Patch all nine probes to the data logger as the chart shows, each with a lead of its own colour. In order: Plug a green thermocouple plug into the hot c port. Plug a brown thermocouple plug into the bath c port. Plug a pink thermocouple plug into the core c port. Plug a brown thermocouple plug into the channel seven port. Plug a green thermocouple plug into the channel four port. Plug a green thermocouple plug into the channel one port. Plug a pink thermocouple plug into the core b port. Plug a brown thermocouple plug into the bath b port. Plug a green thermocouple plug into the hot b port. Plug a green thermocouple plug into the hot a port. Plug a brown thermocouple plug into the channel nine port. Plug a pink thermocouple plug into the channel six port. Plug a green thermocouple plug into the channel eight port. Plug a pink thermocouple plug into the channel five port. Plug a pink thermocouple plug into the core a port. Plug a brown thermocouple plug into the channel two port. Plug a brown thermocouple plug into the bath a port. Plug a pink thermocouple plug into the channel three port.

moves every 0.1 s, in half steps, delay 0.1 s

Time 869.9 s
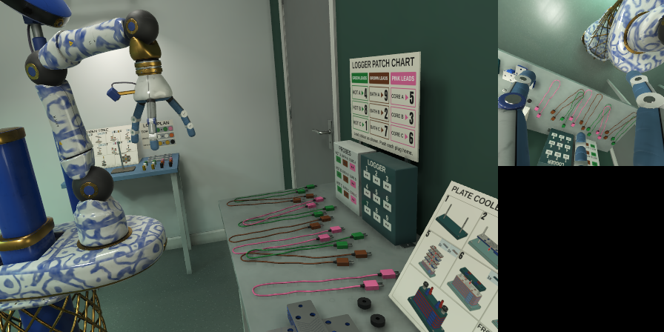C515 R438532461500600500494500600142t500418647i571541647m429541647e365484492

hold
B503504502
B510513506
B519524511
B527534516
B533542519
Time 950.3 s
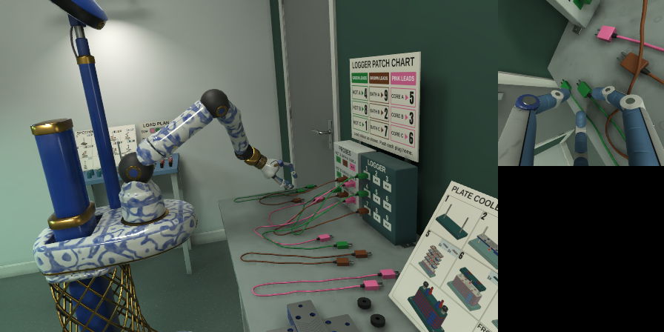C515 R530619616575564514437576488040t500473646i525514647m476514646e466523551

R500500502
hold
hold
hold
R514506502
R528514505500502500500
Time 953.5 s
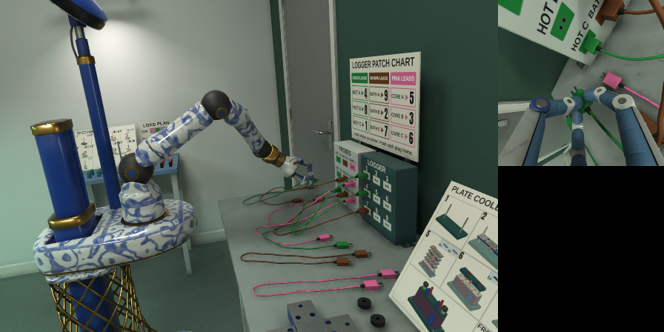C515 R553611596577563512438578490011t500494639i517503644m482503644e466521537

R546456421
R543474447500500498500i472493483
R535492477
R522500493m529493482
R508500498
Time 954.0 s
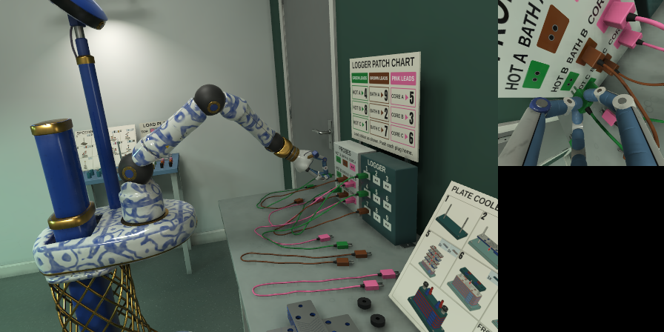C515 R563604582578562513439579490011t500494639i517503644m482503644e464519531

R502500500i471493482
Rt500504498
hold
Rm530493482
R500500500
R506502500502500500500m530494482
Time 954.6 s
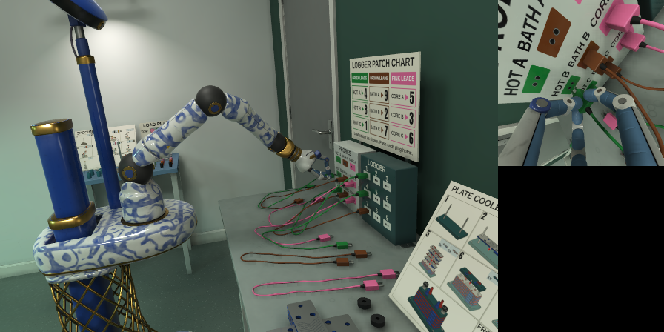C515 R564604582578562513439579490011t500494639i517503644m482503644e465519531

R514502502502500498500
R516500502i471494482
R514498504t500503498
R514500504i470494482
R518500504m530494481
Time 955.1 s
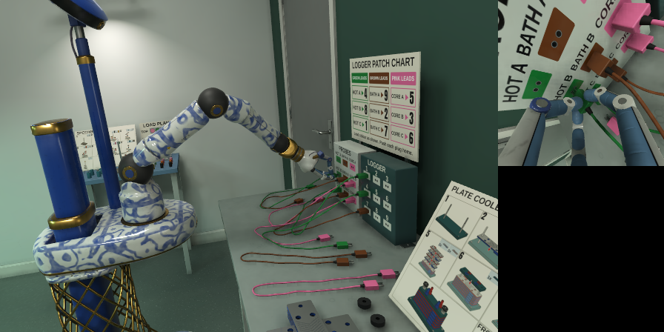C515 R567604583578561513440579490011t500495639i517504644m483504644e466521532

R520502504t500502499
R520502504i471494482
R524502503t500501500i471493483m530493482
R526502503
Rt500504498i473489484m526490484
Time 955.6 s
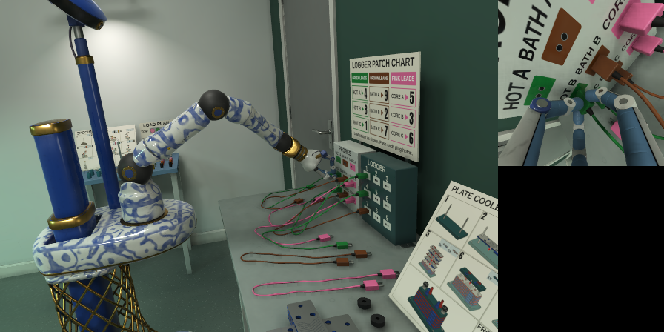C515 R570604583578561513440579490011t500496638i517506644m483505644e467523534

R516504502
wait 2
R512504502t500502498i485494493m514494493
R508504502t500499500i499500500m501500500
R506504500i501500500m500501500
R500504500t500498501i501501500m499501500
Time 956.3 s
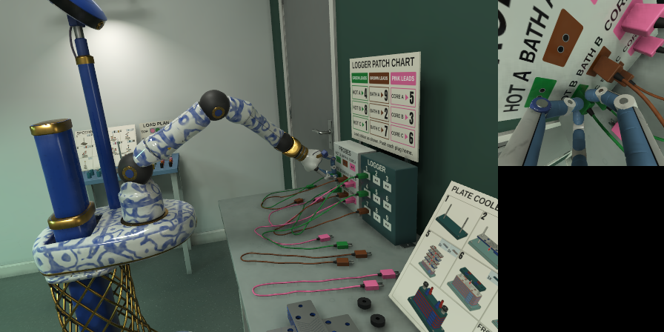C515 R571604583578561513440579490012t500496638i518505644m482505644e467523534

R494504498t500497501i501501500m499501500
R492504498t500496501i501502500m499502500
R490502498t500486504i505506501m495506501
R488498496t500480507i505507502m494508502
R478484495t500480507i504506502m495506502
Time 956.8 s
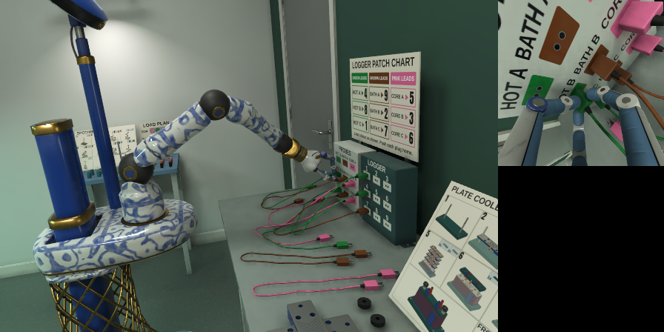C515 R569605583578561513440579490025t500486641i522509645m478509645e467522532

R468472491t500490504i501503501m499503501
R463470469500502502500t500498501
R465476445500506502500i500501500
R468486417500510502500i500501500
R474494399500512502500
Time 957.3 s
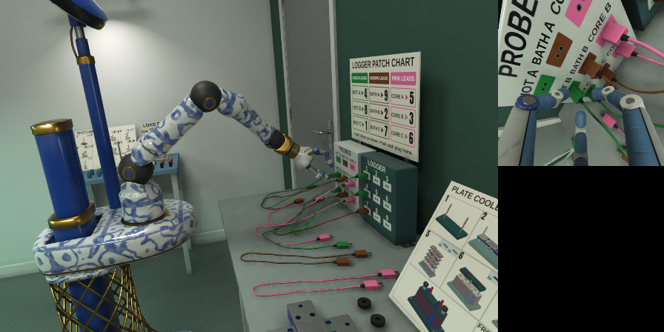C515 R561599576578561512440579492040t500472646i524513646m476514646e461514528

R477498391500512502500
R477500389500512502500
R475500389498514502500
R475500391498514504500
R477502393500514504500
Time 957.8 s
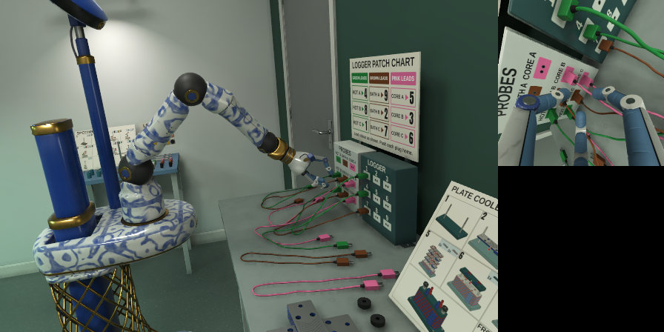C515 R554598545578562502438578499039t500472646i524514646m476514646e450506513

R477508391500512502500
R477516391500512502500
R477526397500512502500
R480542402500510502500
R480556408498508502500
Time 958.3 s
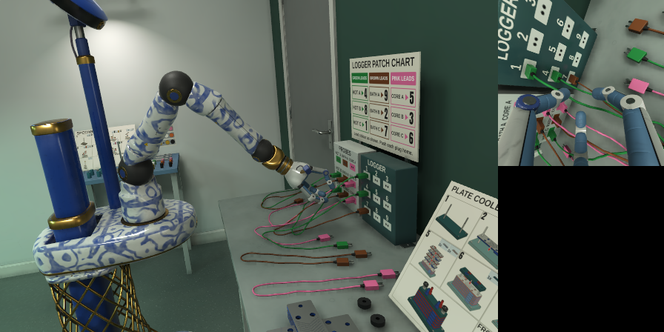C515 R548603517577564493437577506039t500472646i524514646m476514646e444508499

R482564412500508500500
R482564420500508500500
R486550438500506500500
R491532458500504500500
R495516478
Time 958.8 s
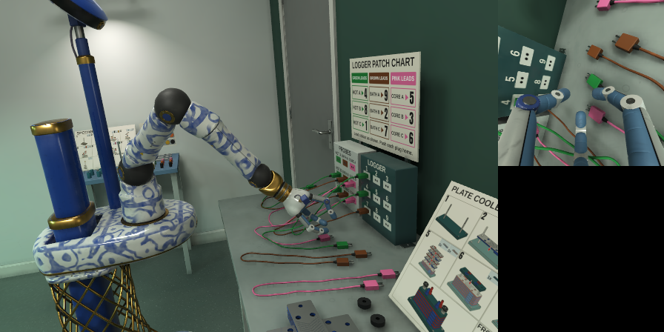C515 R543618496576564489437577510039t500472646i524514646m476514646e444519484

R498508490
hold
hold
hold
hold
R512506498500498504500
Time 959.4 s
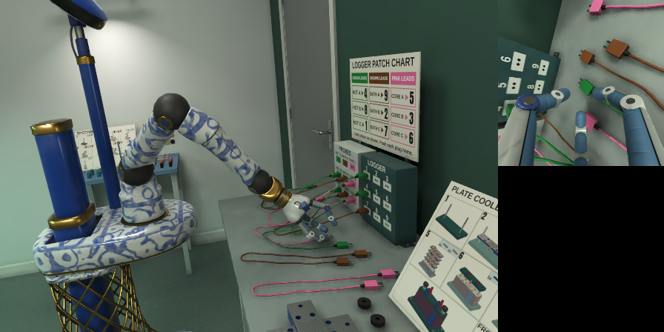C515 R543619494576564488437577510039t500472646i524514646m476514646e444520483

R526514493500494510500
R538524489500492512500
R542526489502490512500
R532526491502492510500
R518524496500496506500
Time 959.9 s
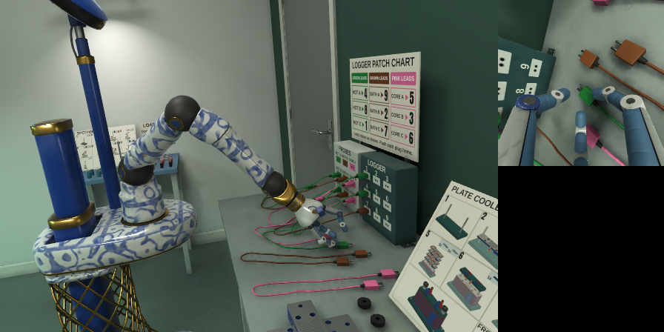C515 R551625492570571494429570506039t500472646i524514646m476514646e451523489

R508522498
R504520500
R502512500
Rm499501501
Rm498502501
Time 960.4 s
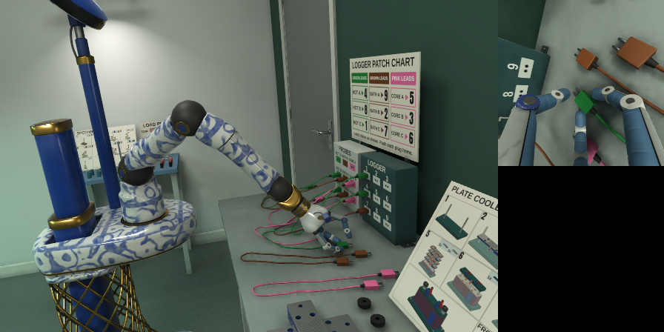C515 R553629492569572494428570506038t500472646i524513646m477512646e453526488

Ri500502501
Rm498503501
Rm497503501
Rt500502500i499501501m501501501
Rt500508500i494498501m506498501
R500506500t500511501i490496501m509495501
Rt500512500i489495500m510495500
R500506500t500502499i496500499m504499499
Rt500506495i488496493m513495493
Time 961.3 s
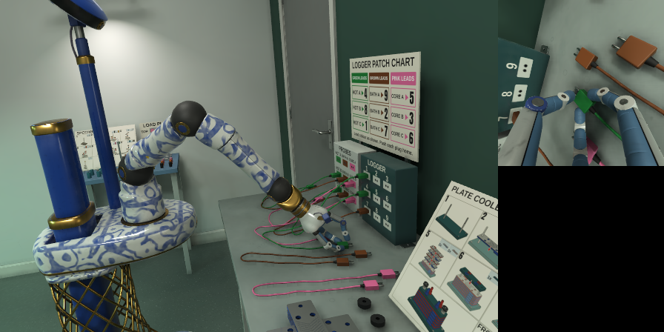C515 R552629492569572494428570506021t500484647i519508648m482508648e453526488

Rt500512491i478491485m523490485
Rt500519488i471487479m529487479
R500496500t500513492i472489482
R498480500t500507497i472491483
R498464504t500505498
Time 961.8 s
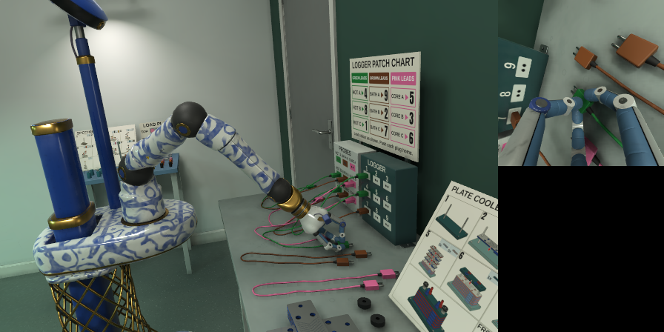C515 R553630492569572494428570506011t500495639i518504644m483503644e453525489

R498448518500498500500t500504498i471491482m529491481
R501434534500496500500
R503422550500494498500
R503418558500492498500
R506416562500492498500
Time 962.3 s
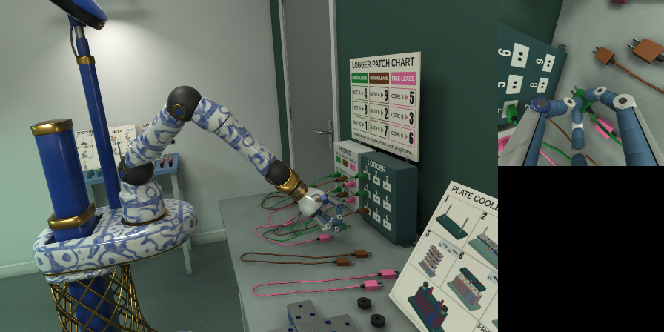C515 R553613500570571497429571504011t500495639i518504644m483503645e449512500

R506416562500492498500i471492482m530492481
R506414562500492498500
R506416562500492496500t500504498i470492482
R506424570500492496500
R506440578500492498500
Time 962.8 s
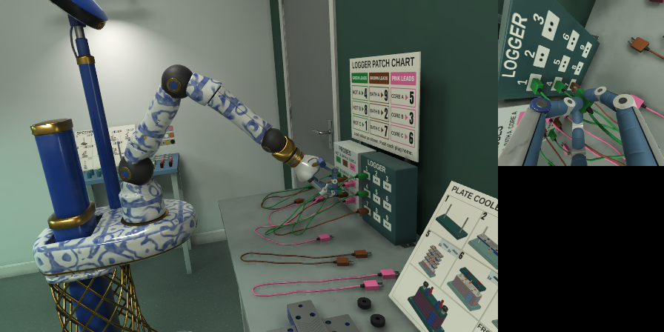C515 R554591517573569502431573498011t500495639i518504644m483503645e443499521

R508464592500492498500
R508490602500494498500m530493481
R509504604500494498500t500503499
R509506604500494498500i469493481
R507506604500494498500m531493480
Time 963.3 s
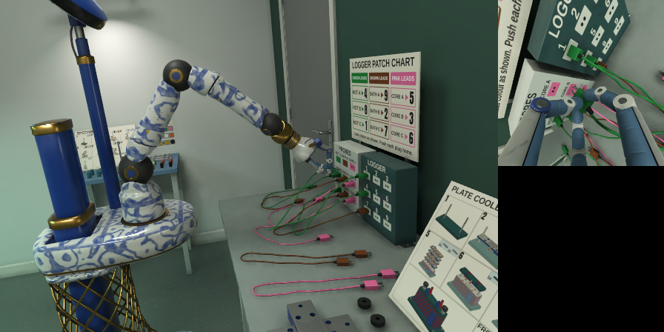C515 R556585543573567507433574494011t500495639i518504644m483503645e443498538

R507506606500494498500
R509506606500494496500
R509506604500494496500
R508506598
R510506590500496498500t500502499
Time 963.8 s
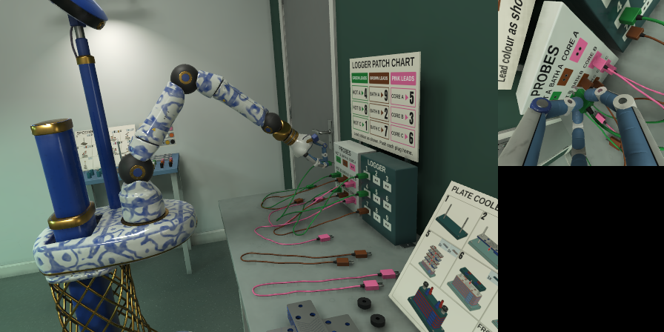C515 R559587571574566511435575491011t500495639i518504644m483503645e444503558

R516508562
R523510529500498498500
R516506510i468493480m532493479
R508502504
Rt500501500
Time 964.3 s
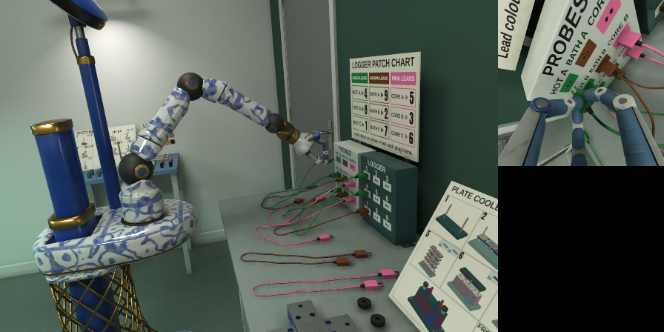C515 R563589582575565513436576489011t500495639i518504644m483503645e446508566

hold
hold
hold
R506500500
R514500502500500498500
R516500502t500501500i467493479
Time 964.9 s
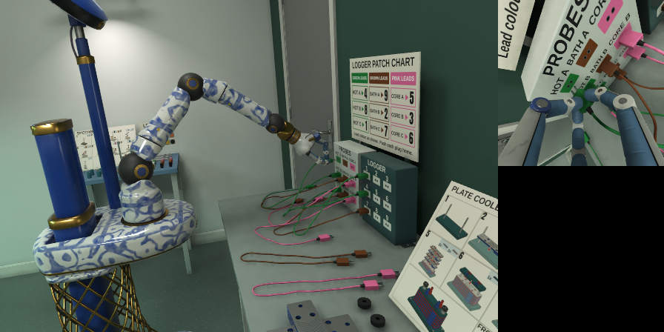C515 R563589582575565513436576489011t500495639i518504644m483503645e446508566

R514498502500500498500m533494478
R514498502
R514500502m533494479
R514500502t500500501i468494480e510510500
R516500504m531494480
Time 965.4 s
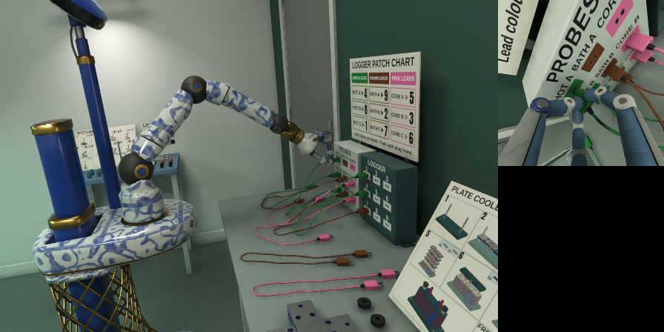C515 R567589583576564513437577489011t500495639i518504644m483504645e449511567

R520500504
R520500504m532494480
R522502503
R524502503
R518502504i469493481
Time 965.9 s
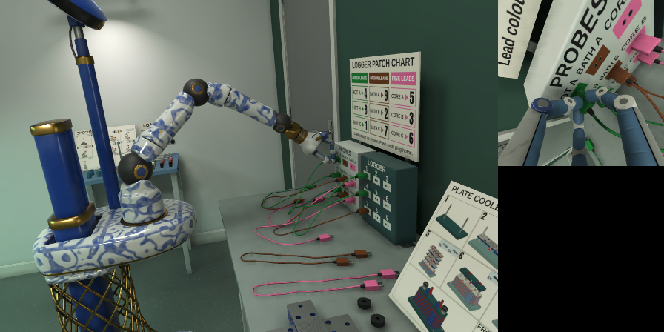C515 R570589583575565513436576489011t500495640i517506644m483505644e450514569

Rt500506495i473488483m527488482
hold
Rm527488483
Rt500503498i478491489m521491488
R512502502t500501500i492497497m508497497
R508502502t500499501i500500501m500500501
R504502500t500498501i501501500m499501500
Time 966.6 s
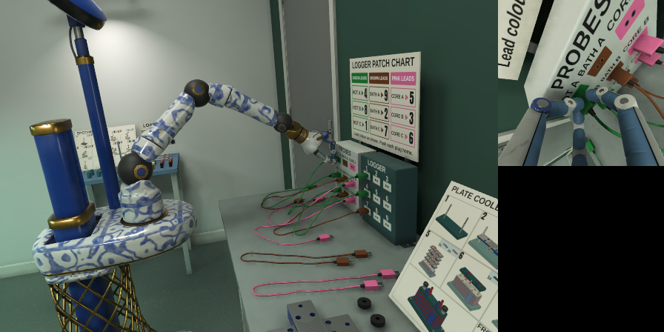C515 R571589583575564512436576489011t500497638i519506644m483505644e451514569

R498504500t500497501i501501500m499501500
R494504498t500496501i501502499m499502499
R490502498t500489502i504504500m496504500
R490500498t500481505i506508501m494507501
R488496498t500480506i505507502m494507502
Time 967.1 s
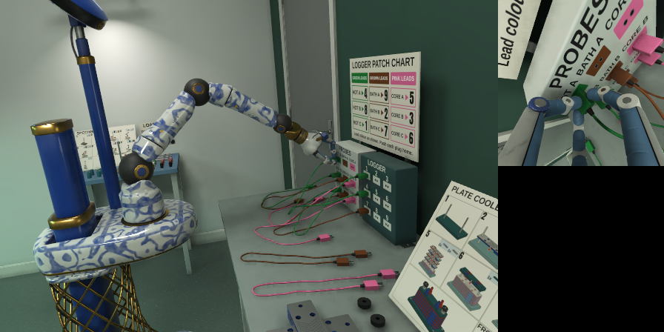C515 R570589583576564513437577489019t500491640i521508644m480507644e450513568

R480486494t500488505i502504502m497504502
R472474491i499501501
R467474471500502500500t500499501
R469482447500504500500m501501500
R478496421500508502500
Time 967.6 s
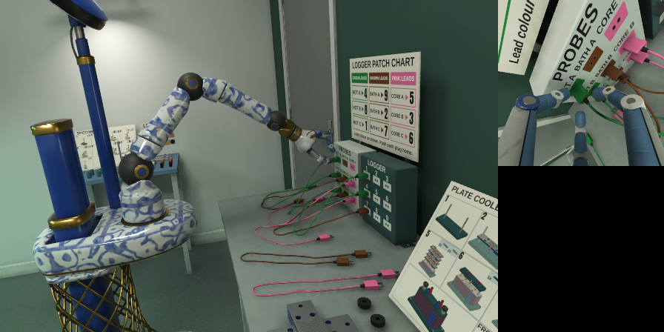C515 R563585579576564512437577490040t500473646i525514646m475513647e444504561

R486508404500510502500
R489514396500512502500
R491514394500512500500
R491514396500510500500
R491514394500510502500
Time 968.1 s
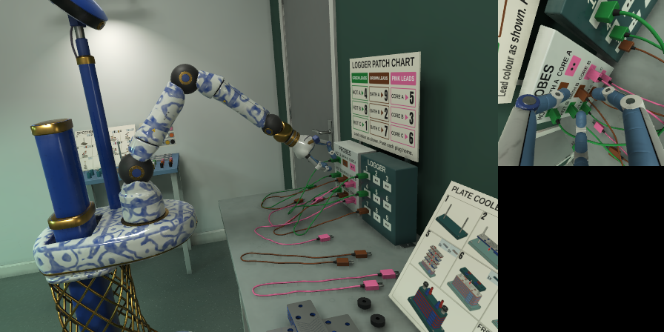C515 R559587553577564504436577496040t500473646i524514646m476514647e445500541

R491512394500512502500
R491514396500512500500
R491516396500510500500
R491518396500510500500
R492528400502510500500
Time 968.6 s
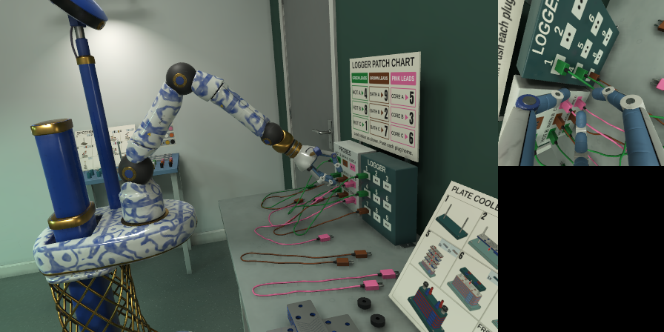C515 R557591525577564496436577502040t500473646i524514646m476514647e445501522

R492542406502510500500
R492554408500508500500e512532430
R492560414500508500500e514538432
R492564416500508500500
R492564414500508500500
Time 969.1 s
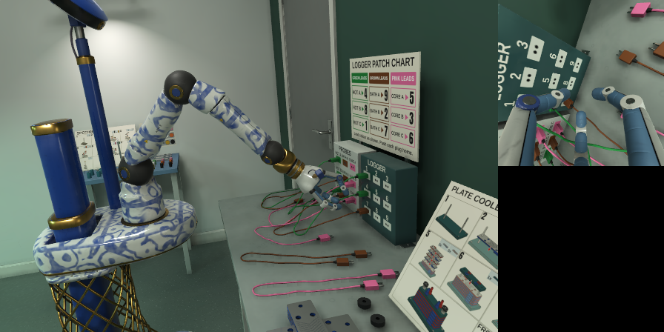C515 R555602503576564491436577507040t500473646i524514646m476514647e448507507

R492562418500508500500
R492558424500508500500
R495546440
R497528460500504500500
R498514480
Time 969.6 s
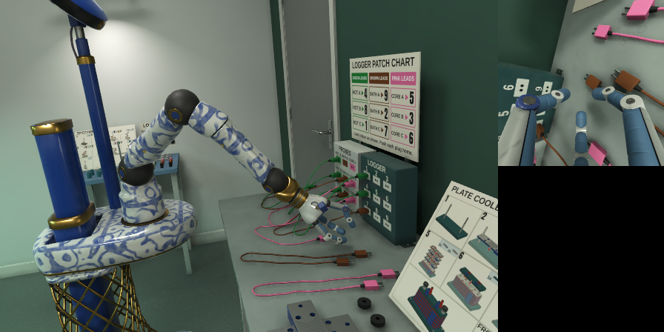C515 R553618481575565486436576512040t500473646i524514646m476514647e450520489

R498506494
hold
hold
hold
hold
R512506496500496504500
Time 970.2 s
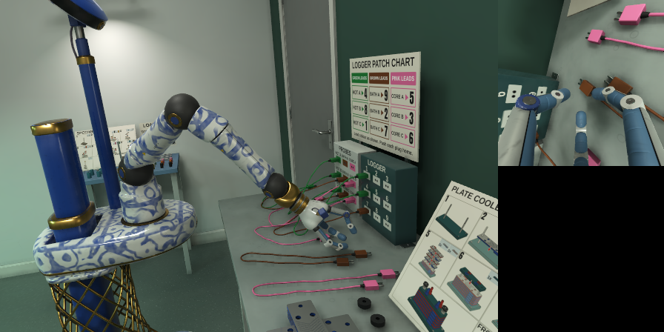C515 R553620479575565485437576512040t500473646i524514646m476514647e450521489

R524512491502492508500
R534522489502490512500
R536526489502490512500
R528526493500492508500
R518524496500494506500
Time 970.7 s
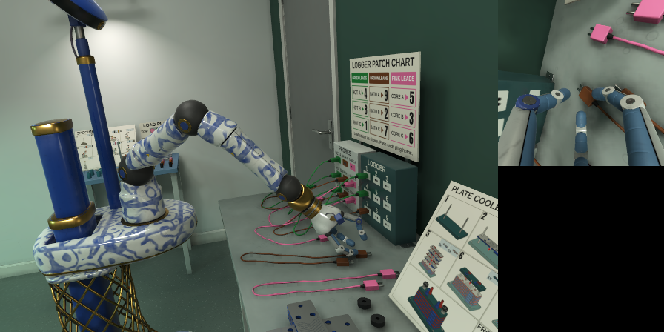C515 R560625477570571492430571509040t500473646i524514646m476514647e455526491

R508522498
R504518500
R500512500
hold
hold
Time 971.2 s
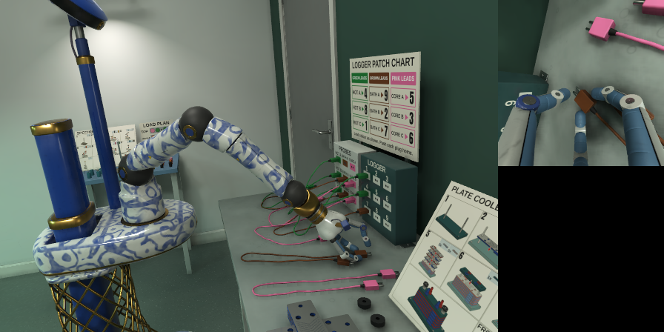C515 R562629477569572493428569507038t500473646i524512646m476512646e458531491

Ri500502501
Rt500502501i498501501m502501501
Rt500508500i493498500m507498500
R502504500t500512500i489496500m510496500
Rt500513500i489495500m511495500
R500502500t500501499i497500499m503500499
Rt500505496i489496493m511495494
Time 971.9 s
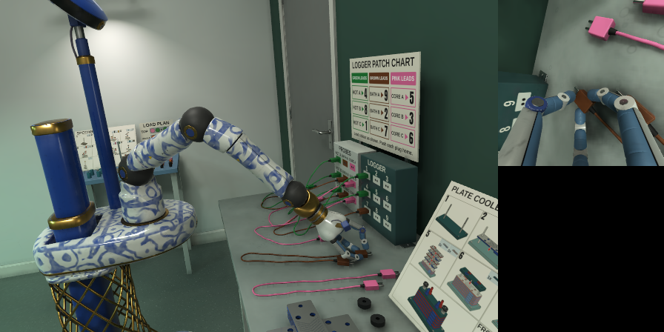C515 R562629477569572493428569507021t500485647i518508648m481508648e458531491

Rt500511491i478490485m522490485
Rt500519488i472486480m529486480
Rt500513492i473489482m528489482
Rt500507497i472491483
Rt500504498i472491482
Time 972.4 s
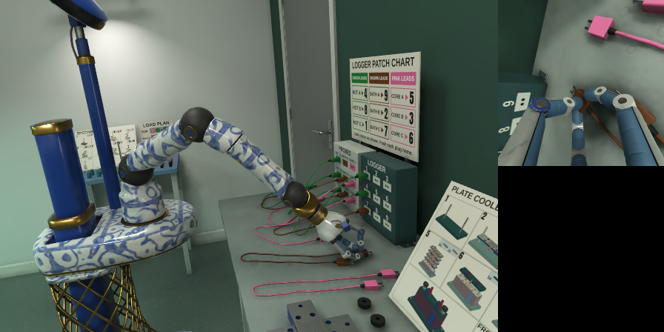C515 R562630477569572493428569507011t500495639i517503644m483503644e458531491

R500500500m528492483
Ri471491482
R500502500
Rt500504498i471492482
hold
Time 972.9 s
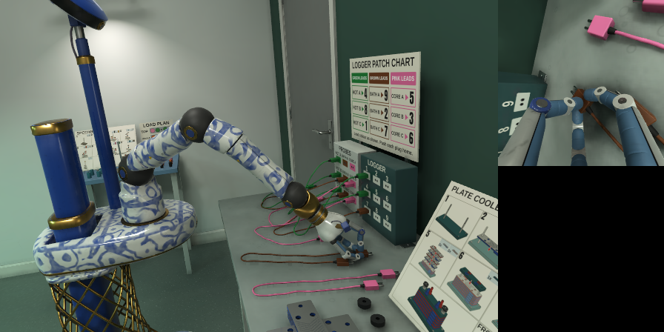C515 R562630477569572493428569507011t500495639i517503644m483503644e458531490

R500494502m529493483
R500478504m529493482
R502464508500496498500
R519460530500486494500t500503499i470492481
R539468553500476492500
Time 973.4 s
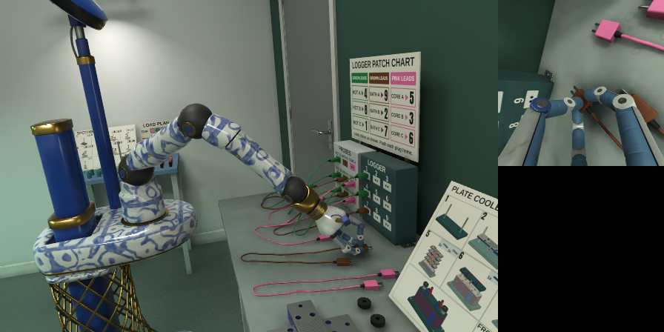C515 R563624480571571496429571504011t500495639i517503644m483504644e457528491

R552472569500468490500i470493481m529493482
R554476567502468488500
R547486547502478490500m530494482
R537500525502488496500
R522504513t500502499i469493481
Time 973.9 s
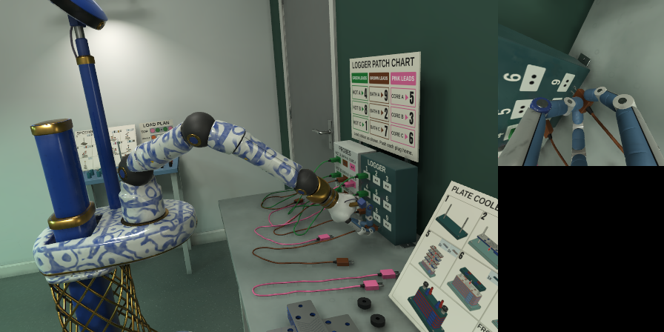C515 R576619494574566512435575490011t500495639i517504644m483504644e460536490

R508502504500498498500
R502500500i469493480m530494481
hold
Rt500501500
hold
Ri468493480
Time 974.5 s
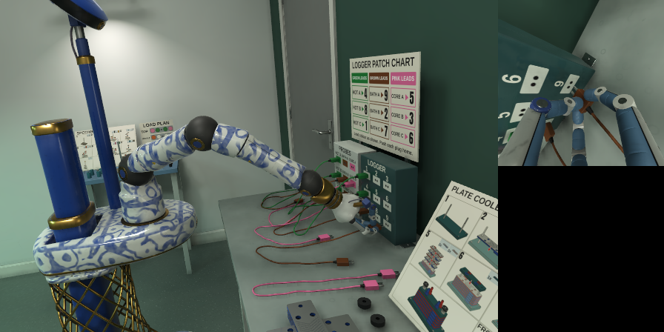C515 R577620495575565513436576489011t500495639i517504644m483504644e461537490

R508498500m531494481
R516498502498500500500
R516498502t500501500i468493479
R514500502
R514500504m531494480
R516500504
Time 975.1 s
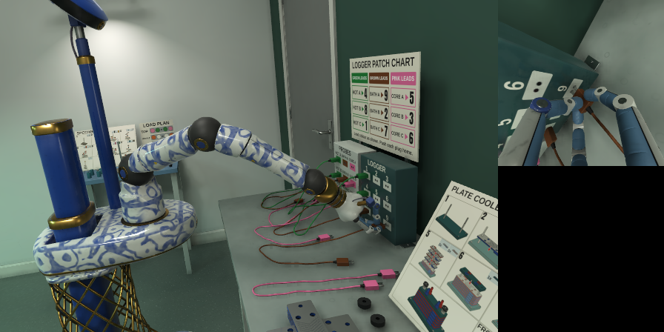C515 R581620495575565512436576488011t500495639i517504644m483504644e464539493

R520500504t500500501i469494481m531494481
R522500503m530494482
R522500503t500499501
R524502505i469493480
R520502506m531493481
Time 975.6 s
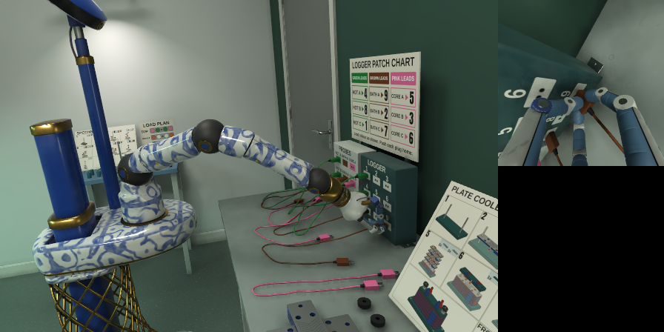C515 R584620495574566512435575488011t500495640i517506644m483506644e466541495

R516502504t500506496i474489484m527489484
hold
hold
R510502504t500502498i486494493m514494493
R508502502t500499500i499500500m501500500
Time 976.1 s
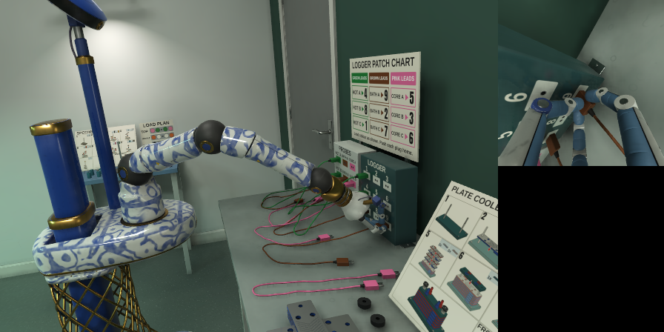C515 R584619495574566512435575488011t500496639i517506644m482506644e466541496

R504502502t500498501i500501500m500501500
R500502502t500497501i501501500m499501500
R494502500t500496501m499501500
R492502500t500496501i501502500m498502500
R490500498t500487504i505506501m494506501
